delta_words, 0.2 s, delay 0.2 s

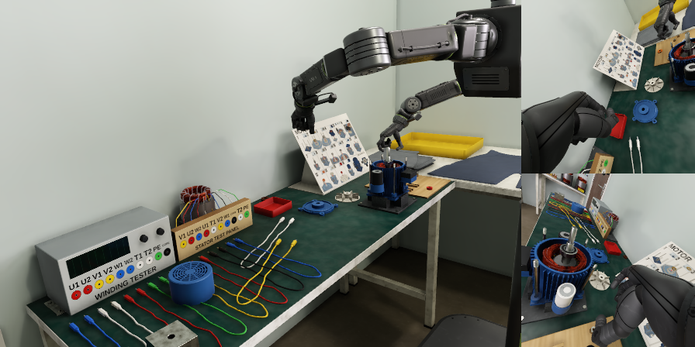R 483 457 1643, -1 98 -21, -99 -3 -11, 31, tips 13 10 91, 13 70 93, 5 37 62, -8 34 56, -18 32 50. L 128 304 1347, 0 100 0, 8 0 -100, 0, tips 29 -54 86, 18 -35 54, 5 -34 53, -9 -32 50, -18 -31 46. Base. Camera 627, -2 29 96, 100 8 0

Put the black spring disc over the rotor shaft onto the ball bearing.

R right 25 down 98 away 48 tipnear 5 cw 8 tipright 2 close 3t500501499i501498498m500500501r500500500l500500500 L right 0t500500500i500500501m500501501r500500500l500500500 B500500500
